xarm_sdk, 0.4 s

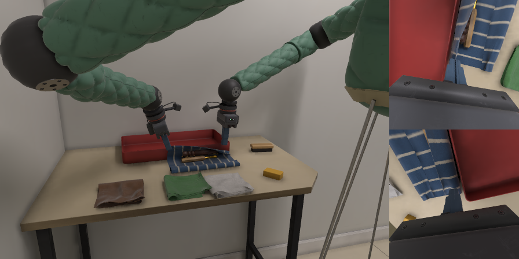R 661 -68 64, 3 6 -100, 88 -47 0, 0. L 758 141 68, 2 -36 -93, -88 43 -19, 1. Base. Camera -55 697 417, 73 -62 -28, -65 -76 0
right.set_servo_cartesian([661.2, -67.8, 63.6, -180.0, -3.9, 62.0])
right.set_gripper_position(0)
left.set_servo_cartesian([757.9, 140.7, 67.6, -168.7, -17.9, -119.6])
left.set_gripper_position(11)
base.move(0.0, 0.0, 0.0)

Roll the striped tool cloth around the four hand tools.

right.set_servo_cartesian([652.3, -62.7, 57.6, -180.0, -3.9, 62.0])
left.set_servo_cartesian([749.4, 145.2, 60.3, -159.4, -16.4, -120.6])
left.set_gripper_position(0)
base.move(-0.1, 0.0, 0.0)
